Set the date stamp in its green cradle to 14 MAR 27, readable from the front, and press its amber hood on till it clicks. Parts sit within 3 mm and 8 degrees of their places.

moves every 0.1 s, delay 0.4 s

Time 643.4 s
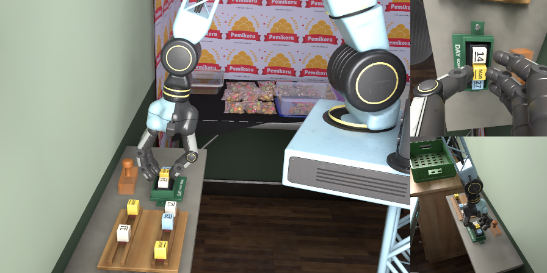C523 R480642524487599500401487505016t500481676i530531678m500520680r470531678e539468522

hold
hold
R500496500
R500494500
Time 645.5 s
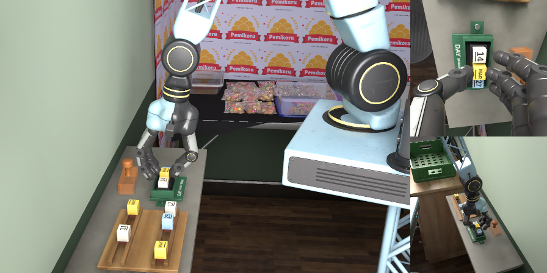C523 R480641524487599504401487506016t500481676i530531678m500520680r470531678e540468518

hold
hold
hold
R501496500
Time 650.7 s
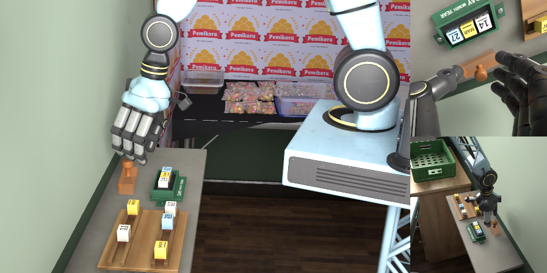C523 R464630528483598497460490409049t500463676i530535678m500535679r470535678e543467535

R496504501500491501500
R498505501
R500504500500500500500
hold
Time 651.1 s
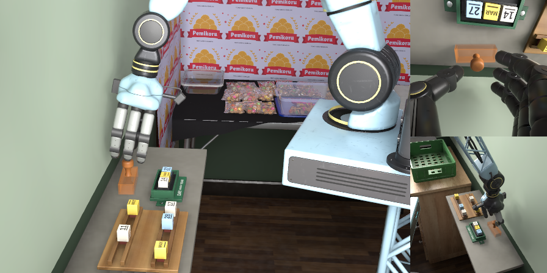C523 R458630530481598490504491400049t500463676i530535678m500535679r470535678e540469546

hold
hold
R499503499
R498507499
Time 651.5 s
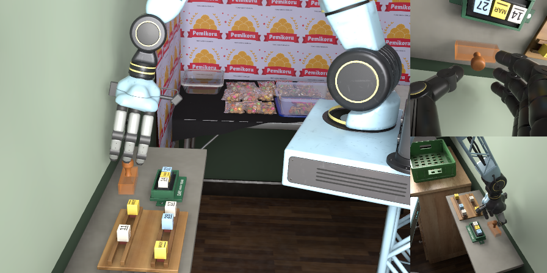C523 R457632530481598489513491401049t500463676i530535678m500535679r470535678e539471549

R498512499
R500515500
R501512500
R500507500
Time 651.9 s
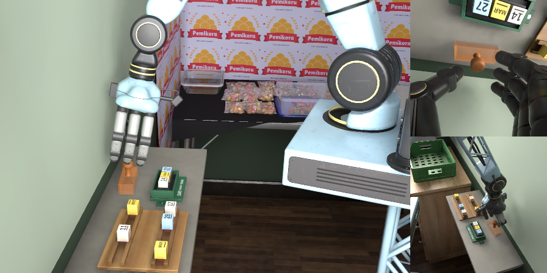C523 R457633530481598489513491401049t500463676i530535678m500535679r470535678e538471549

R500503500
R500501500
hold
hold
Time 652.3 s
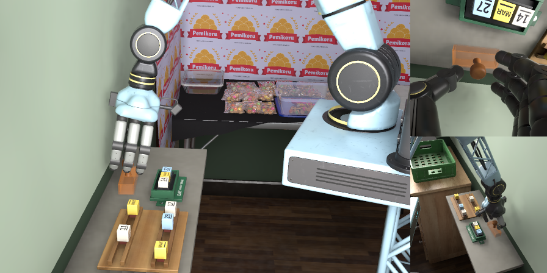C523 R457638530481598489513491401049t500463676i530535678m500535679r470535678e533473550

Rt500514500m500490500
hold
Rt500512500m500490500
Rm500491500
hold
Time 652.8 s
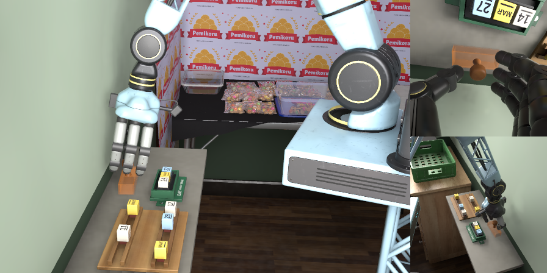C523 R457638530481598489512491401048t500463676i530535678m500534679r470535678e533474550

Rt500503500m500490499
Rt500504499m500487497
Rt500506499m500485496
Rt500508498m500484494
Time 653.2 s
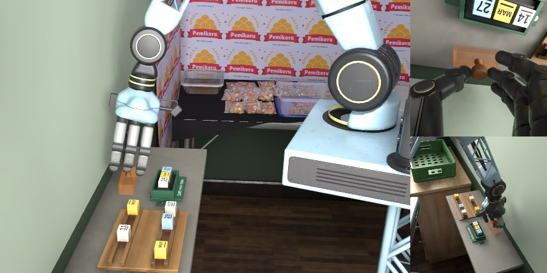C523 R457638530481598489512491401024t500476676i530535678m500523679r470535678e533474550

Rt500510497
Rt500512496
hold
R500500500
R500496500
R500491500
R500481500
R501473500
R507471499
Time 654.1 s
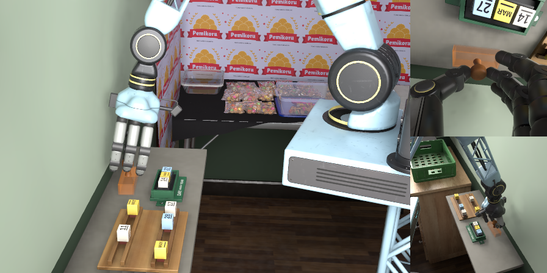C523 R457638530481598489512491401022t500476676i530535678m500521679r470535678e533474550

R515476497500501500500
R528486495500503500500
R538494492500504500500
R542499492500504500500
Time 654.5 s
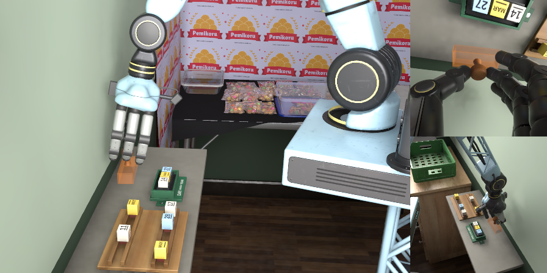C523 R457629530481597489512491401022t500476676i530535678m500521679r470535678e539470549

R539501493500503499500
R527503496499502499500
R514505497
R505504499500501499500
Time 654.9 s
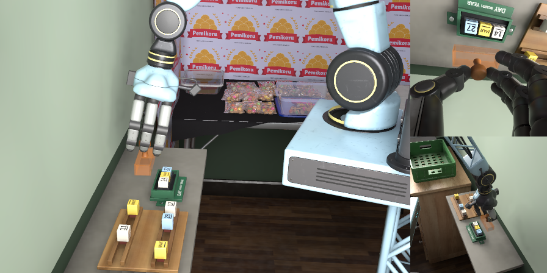C523 R469624527480597490508492401022t500476676i530535678m500521679r470535678e552465544

hold
hold
hold
hold
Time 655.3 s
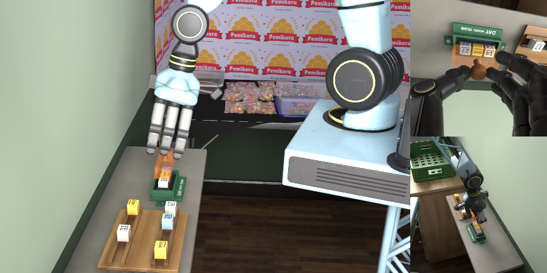C523 R479626525480597490506491401022t500476676i530535678m500521679r470535678e559462540

R500502499
R500503498500500501500
R500504498
R501504498500500501500
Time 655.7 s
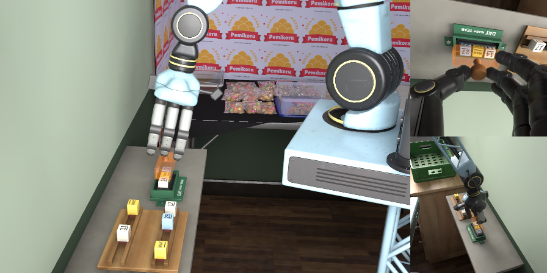C523 R479626526480598491505491400022t500476676i530535678m500521679r470535678e558462540

R501505499
R500505500
R500505500
R500505500
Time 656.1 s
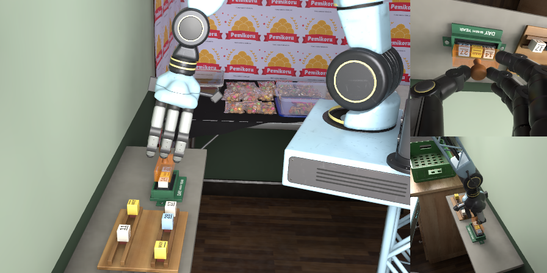C523 R479627525479597491505492400022t500476676i530535678m500521679r470535678e557463540

R500505500
R500505500
R500505500
R500505500
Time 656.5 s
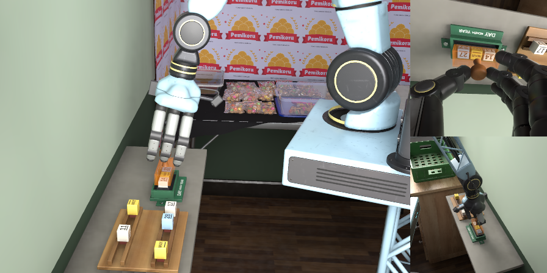C523 R479629525479597491505491400022t500476676i530535678m500521679r470535678e555463541

R500505500
R501505500
hold
hold
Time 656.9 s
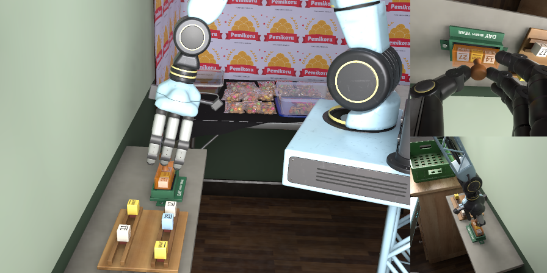C523 R479632524479597491505491400022t500476676i530535678m500521679r470535678e552464541

hold
Rt500498500m500502500
Rt500483499m500510500
Rt500485499m500509499
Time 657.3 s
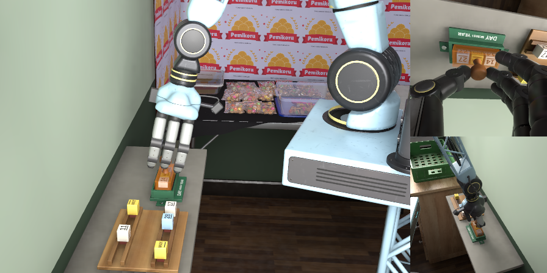C523 R480633525479597491505492400022t500476676i530535678m500521679r470535678e550465542

Rt500484498m500509499
Rt500497500m500504500
Rt500504501m500501500
Rt500507501m500499500
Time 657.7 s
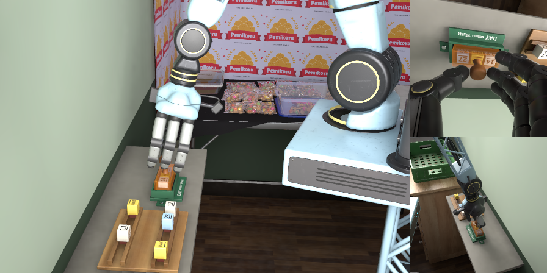C523 R480633524479597491505492400035t500468676i530535678m500526679r470535678e551465541

hold
hold
hold
Rt500501500
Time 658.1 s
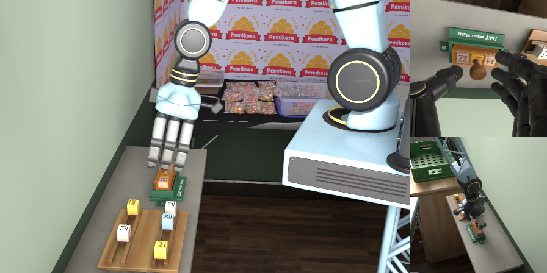C523 R480633524479597491505492400046t500463676i530535678m500532679r470535678e551465541

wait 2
R499501500500501499500
R499503500501502496500m500499499
R498504499502503493500
R499504499503503492500e486503486
R499504500504503492500
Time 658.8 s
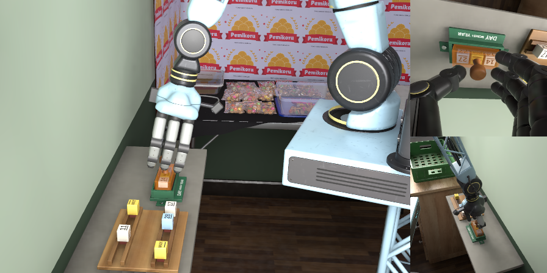C523 R480633524479597491505492400041t500467676i530535678m500531679r470535678e551465541

R499504499504503492500
R498505500503504493500
R498505500503504493500
R499505500502503494500
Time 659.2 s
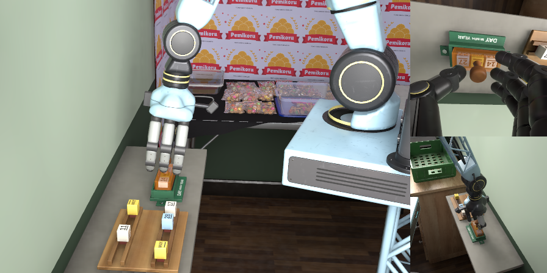C523 R479635524488599494500494400040t500467676i530535678m500530678r470535678e546466538

R500505499
R500505500501500499500
R500505500
R500506500
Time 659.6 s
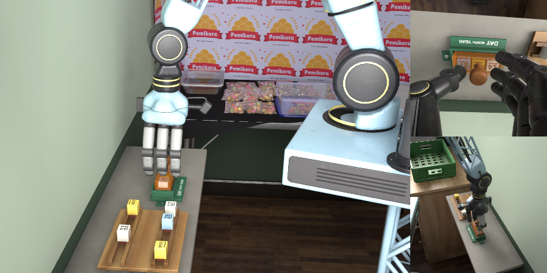C523 R479637524498600499495499400040t500467676i530535678m500530678r470535678e540468535

R500507500m500501501
R500508500m500502502
R500510500m500502503
Rt500501500
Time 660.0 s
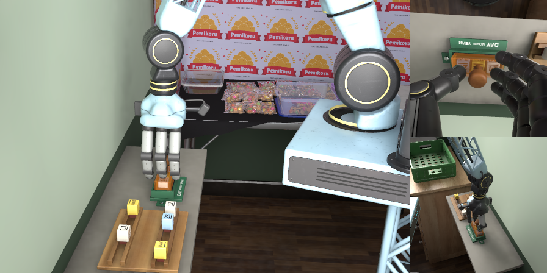C523 R479638524500600500494500400040t500467676i530535678m500530677r470535678e537469534

hold
Rm500503503
hold
hold
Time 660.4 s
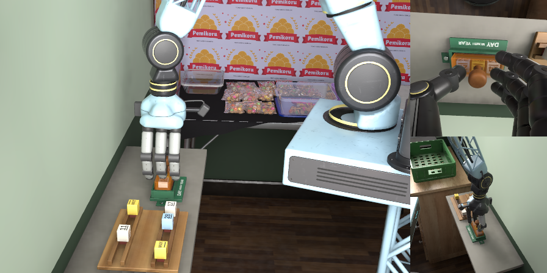C523 R479639524500600501494501400040t500467676i530535678m500530677r470535678e536469534

R501505501t500495500i500501500m500507500r500501500
R501499501t500490500i500504500m500512500r500504500
R501486500t500485500i500508500m500518500r500508500
R501471500t500484500i500510500m500518500r500510500
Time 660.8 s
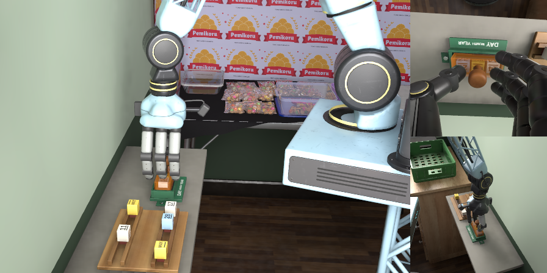C523 R479639524500600500494500400039t500467676i530535678m500529678r470535678e537469534

R501464500t500488500i500511500r500511500
R502466500t500490500i500512500m500508500r500512500
R508474499t500490500i500512500m500508500r500512500
R517481499t500489500i500512500m500509500r500512500
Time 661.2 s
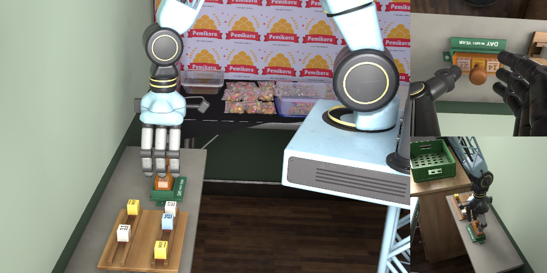C523 R479635524500600500494500400063t500457676i530540678m500543678r470540678e539468534

R528485499m500507500
R534486498
R528489498m500502500
R516493499
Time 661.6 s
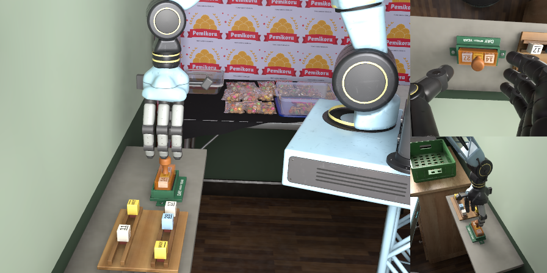C523 R481622524500600500494500400087t500444676i530554678m500555678r470554678e553463532

R506498500
hold
hold
hold
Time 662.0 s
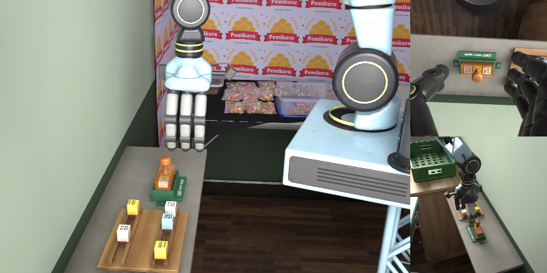C523 R493617523499600500495500400099t500438676i530560678m500560678r470560678e568459528

hold
hold
hold
hold
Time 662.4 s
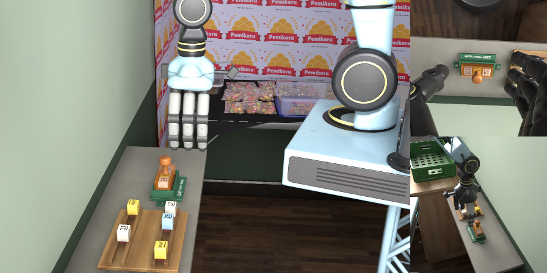C523 R494616523500600500494500400099t500438676i530560678m500560678r470560678e570459528

hold
hold
hold
hold
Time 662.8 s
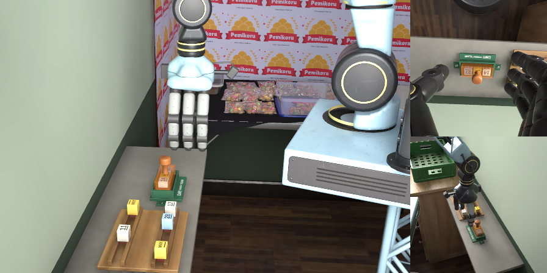C523 R494616523500600500494500400099t500438676i530560678m500560678r470560678e569459528

hold
hold
hold
